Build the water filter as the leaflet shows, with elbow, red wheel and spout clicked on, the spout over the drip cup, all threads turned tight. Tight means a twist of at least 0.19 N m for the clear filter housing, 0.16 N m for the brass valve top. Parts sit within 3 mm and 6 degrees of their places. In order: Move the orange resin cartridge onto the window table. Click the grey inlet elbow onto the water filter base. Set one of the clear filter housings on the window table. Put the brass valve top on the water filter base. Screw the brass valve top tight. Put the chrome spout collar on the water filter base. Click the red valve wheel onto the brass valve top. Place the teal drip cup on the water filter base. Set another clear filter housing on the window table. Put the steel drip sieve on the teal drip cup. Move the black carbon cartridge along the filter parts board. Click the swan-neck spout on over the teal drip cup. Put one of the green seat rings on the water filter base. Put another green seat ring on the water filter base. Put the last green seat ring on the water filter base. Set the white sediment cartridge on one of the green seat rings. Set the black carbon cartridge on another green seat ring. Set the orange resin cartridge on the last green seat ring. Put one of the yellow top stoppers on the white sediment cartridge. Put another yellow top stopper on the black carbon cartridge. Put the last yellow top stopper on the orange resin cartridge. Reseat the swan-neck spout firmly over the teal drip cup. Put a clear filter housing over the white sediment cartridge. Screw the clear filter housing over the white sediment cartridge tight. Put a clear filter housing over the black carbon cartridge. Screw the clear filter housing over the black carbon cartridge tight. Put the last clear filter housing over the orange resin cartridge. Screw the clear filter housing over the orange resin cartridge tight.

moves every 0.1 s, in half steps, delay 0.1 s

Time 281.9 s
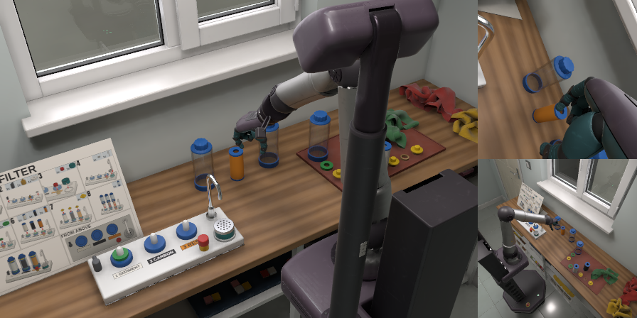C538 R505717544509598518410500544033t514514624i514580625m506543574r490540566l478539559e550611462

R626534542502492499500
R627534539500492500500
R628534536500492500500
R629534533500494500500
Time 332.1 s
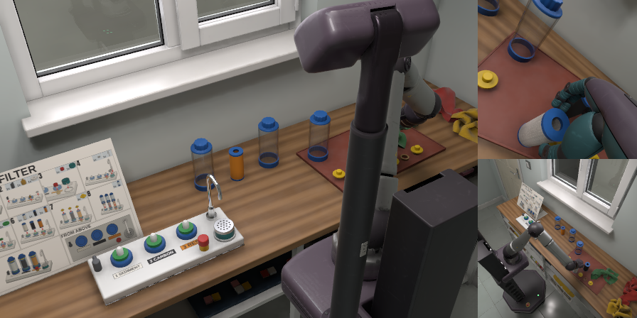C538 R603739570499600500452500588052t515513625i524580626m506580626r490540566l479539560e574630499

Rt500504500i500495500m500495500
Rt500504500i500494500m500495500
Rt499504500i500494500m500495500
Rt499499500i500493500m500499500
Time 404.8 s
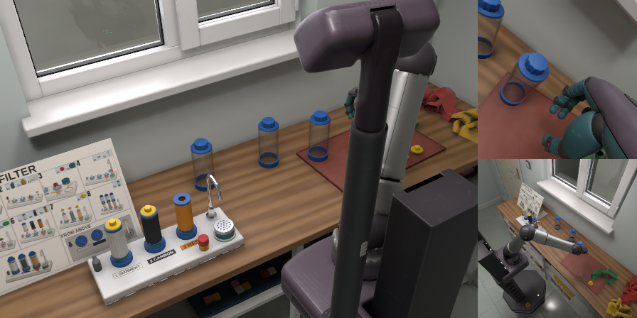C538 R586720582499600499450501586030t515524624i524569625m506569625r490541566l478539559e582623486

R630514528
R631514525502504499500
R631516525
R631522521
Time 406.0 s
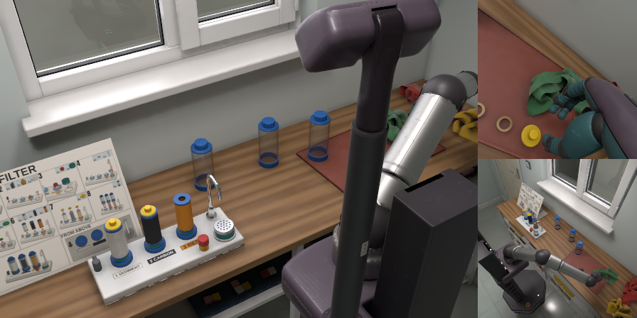C538 R638739593499600500453500588030t515524624i524569625m506569625r490541566l478539559e610654502

hold
hold
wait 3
R496496497
hold
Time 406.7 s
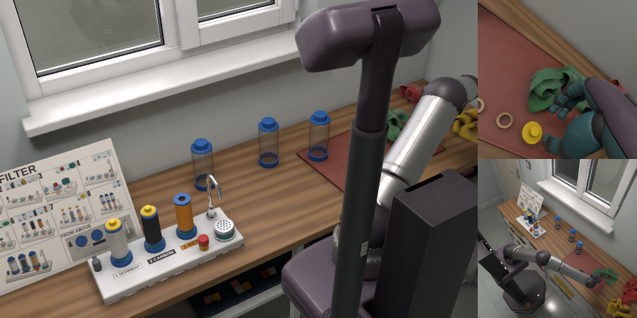C538 R639741593500600500453500588030t515524624i524569625m506569625r490541566l478539559e611656502

hold
R498498497
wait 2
R500510496
R500524496
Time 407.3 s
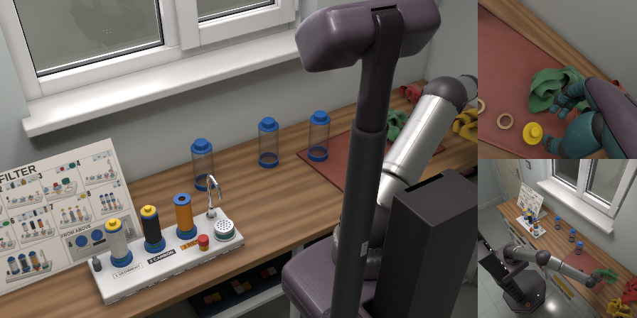C538 R638741593500600500453500588030t515524624i524569625m506569625r490541566l478539559e611656502

R500542496499500498500
R498552497
R498554497
R498550497
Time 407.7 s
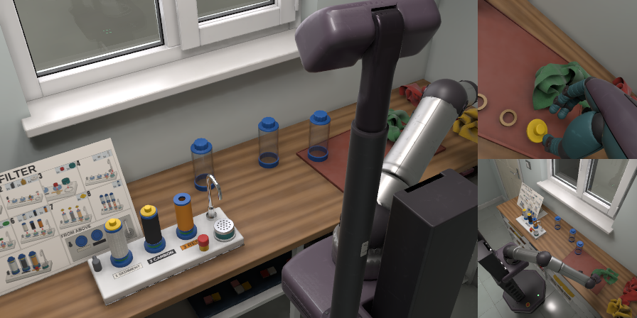C538 R638749593500600499453501588030t515524624i524569625m506569625r490541566l478539559e612660503

R499540498
R499530498
R499516498
hold
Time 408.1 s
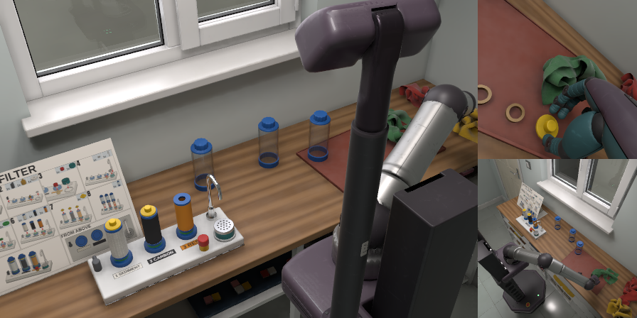C538 R638755593500600499453501588030t515524624i524569625m506569625r490541566l478539559e613663504

hold
hold
Rt500505500i500496500m500495500
hold
Ri500495500
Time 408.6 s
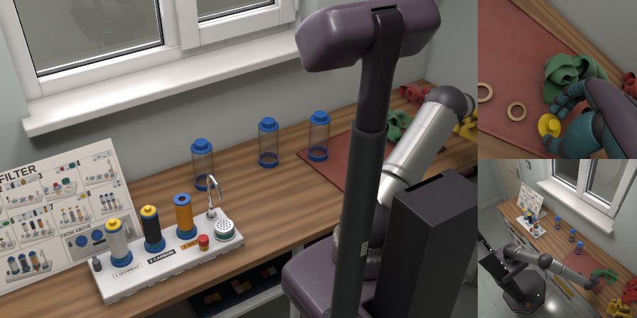C538 R638756593500600500453501588028t515525624i524569625m506568625r490541566l478539559e613663504

Rt499504500i500495500m500495500
Ri500495500m500495500
Rt500503500i500495500m500495500
Rt500504500i500495500m500495500
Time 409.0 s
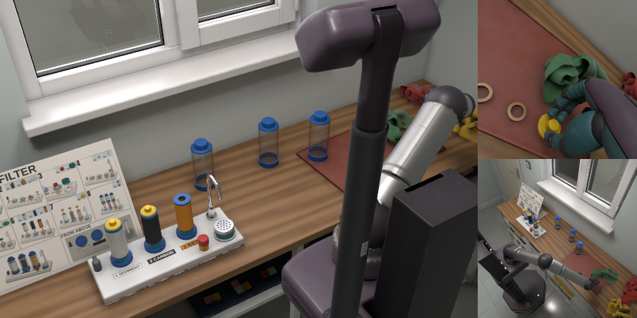C538 R638756593500600500453501588016t515531624i524562625m506562625r490541566l478539559e613663504

Rt500504500i500495500m500495500
Rt500499500i500495500m500501500
Rt500502499i500499499m500498499
Rt501507498i499498499m500496498r500500499
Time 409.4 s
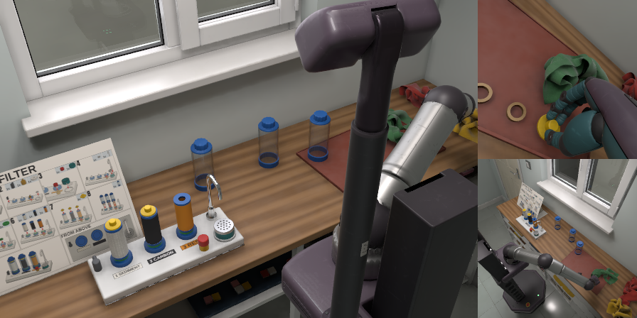C538 R638756593500600500453501588012t515531625i524557626m506559626r490541566l478539559e613663504

Rt501512497i499497499m500494498r500500497l500500497
Rt501510497i499497499m500495498l501500497
Rr500500497
Rt500509498r500500497l501501498
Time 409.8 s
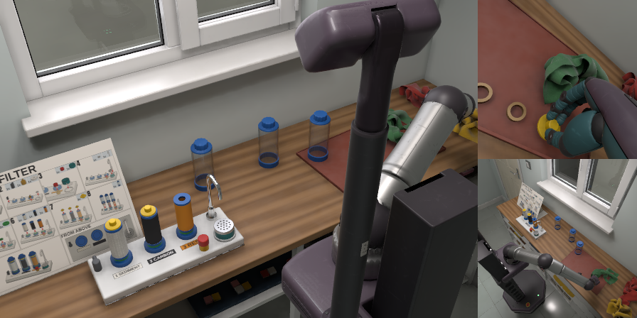C538 R638756593500600500453501588010t515533624i524557626m507559626r490541564l478539557e613663504

Ri499496499l501501498
Rr500500497l500500498
Rr500500497l500500498
Rt500510497l500500498
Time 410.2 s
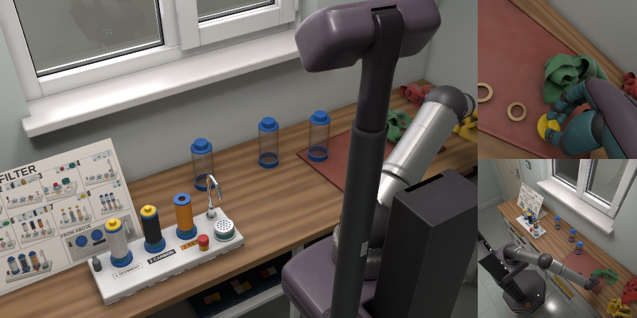C538 R638756593500600500453501588010t515533625i524557626m507559626r490540561l479540555e613663504

R499488498i499496498m499494498r500501497l500501498
R499470498l500501498
R495442498t501510497
R489416497m500494497r500501499l500501499
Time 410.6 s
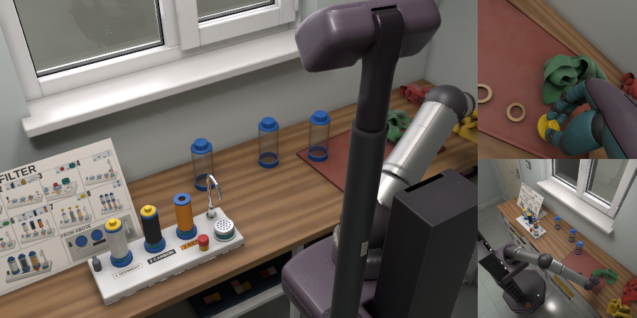C538 R638755593500600500453501588010t515533624i524557625m506559626r490541557l478541552e613662504

R475394496i499495499
R459384493t500511497r500501499
R437388489r499501499e448416476
R414402489i499495498
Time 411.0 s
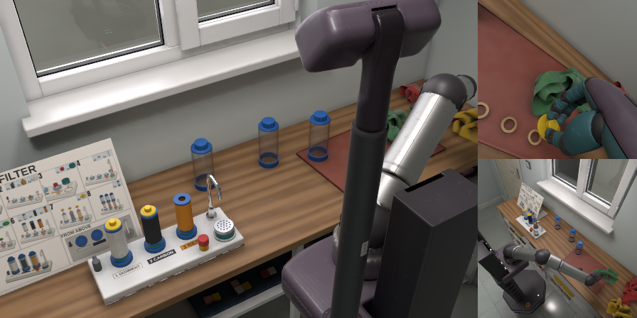C538 R635739592501600500453501588010t515533624i523557626m506559626r490542556l478542551e609652501

R393422484m499493497
R380444482
R373460477
R370470476
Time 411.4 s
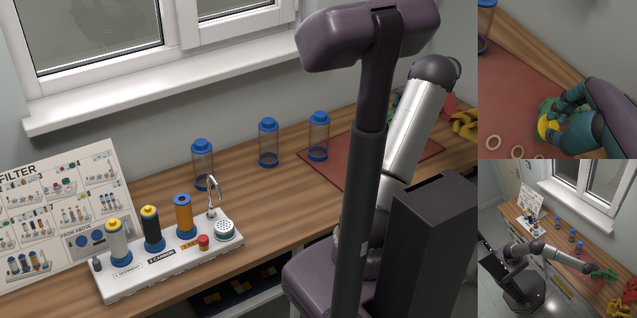C538 R618725590501600500453501588009t515533624i523557625m506558625r489543556l478542551e598637496

R370474472
R369476470
R370476468
R372478464
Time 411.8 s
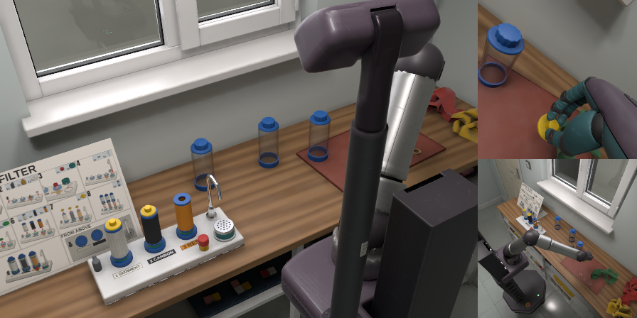C538 R596720586501600500453500588009t515533624i523557625m506558625r489543556l478542551e587627490

R374478463
R375478460
R375478457
R379478455
